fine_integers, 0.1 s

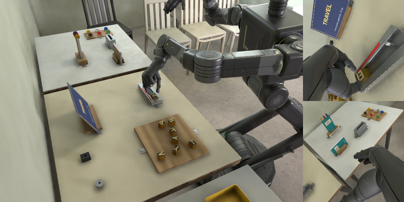R 366 -382 290, 40 64 -66, 68 -69 -25, 96, tips 15 -12 123, 21 106 124, 4 106 125, -13 107 122, -28 104 102. L 537 22 53, -14 46 -88, -96 -28 1, 13, tips 14 -27 124, 15 -67 125, 6 -45 63, -10 -43 56, -22 -42 51. Base. Camera 665 871 694, -11 -77 -63, -99 14 0
36593,-38160,28966,-23346,-8068,-8775,9600,1496,-1203,12306,2111,10565,12424,395,10633,12532,-1254,10669,12162,-2816,10436,10223,53720,2189,5342,-22254,16741,5791,1347,1442,-2725,12383,1504,-6673,12534,647,-4471,6297,-999,-4326,5589,-2191,-4199,5105,0,0,0

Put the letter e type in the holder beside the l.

36560,-38191,28975,-23346,-8068,-8778,9600,1492,-1200,12307,2113,10562,12425,393,10631,12533,-1256,10666,12164,-2816,10434,10224,53999,5002,7774,-22326,16646,5837,1893,1443,-2324,12383,1502,-7088,12535,647,-4421,6697,-998,-4276,5789,-2191,-4149,5305,2,14,-3
